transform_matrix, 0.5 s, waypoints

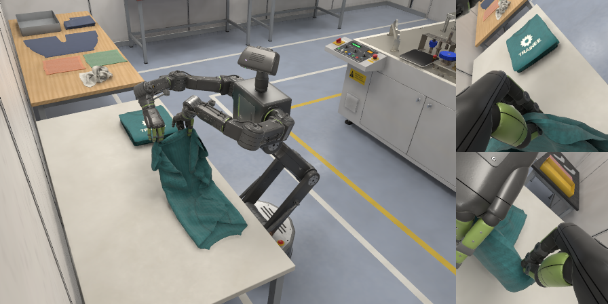R 554 16 284, 1 7 -100, -6 100 7, 0, tips 16 45 124, 22 50 126, 7 52 127, -13 47 121, -28 49 109. L 419 8 274, 0 1 -100, -5 100 1, 0, tips 16 -31 123, 21 -45 124, 5 -44 124, -12 -47 122, -28 -103 103. Base. Camera 991 1458 1274, -39 -71 -58, -88 47 2
right matrix: -0.998 -0.057 0.011 0.554 -0.056 0.996 0.070 0.016 -0.015 0.069 -0.998 0.284; gripper: 0.000; thumb: 0.016 0.045 0.124; index: 0.022 0.050 0.126; middle: 0.007 0.052 0.127; ring: -0.013 0.047 0.121; little: -0.028 0.049 0.109
left matrix: -0.999 -0.054 0.000 0.419 -0.054 0.998 0.012 0.008 0.000 0.012 -1.000 0.274; gripper: 0.000; thumb: 0.016 -0.031 0.123; index: 0.021 -0.045 0.124; middle: 0.005 -0.044 0.124; ring: -0.012 -0.047 0.122; little: -0.028 -0.103 0.103
base: 0.000 0.000 0.000

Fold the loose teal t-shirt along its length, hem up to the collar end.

right matrix: -0.998 -0.055 0.011 0.559 -0.052 0.987 0.149 -0.052 -0.019 0.148 -0.989 0.245; thumb: 0.021 0.083 0.101; index: 0.018 0.024 0.112; middle: 0.005 0.037 0.118; ring: -0.013 0.048 0.122; little: -0.028 0.048 0.109
left matrix: -0.998 -0.060 0.004 0.424 -0.060 0.992 0.112 -0.060 -0.011 0.112 -0.994 0.238; thumb: 0.017 -0.041 0.120; index: 0.020 -0.037 0.120; middle: 0.004 -0.043 0.122
